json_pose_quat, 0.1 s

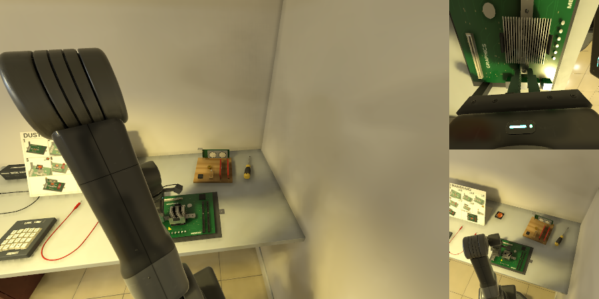R 389 -22 42, 0 0 -100, -97 24 0, 13. Base. Camera -91 -42 651, 72 -39 -57, -48 -88 0
{"arm": {"position": [0.389, -0.022, 0.042], "rotation": [0.002, 0.617, -0.787, 0.001], "gripper": 0.013}, "base": [0.000, 0.000, 0.000]}

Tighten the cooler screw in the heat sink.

{"arm": {"position": [0.386, -0.022, 0.042], "rotation": [0.002, 0.797, -0.604, 0.001]}}
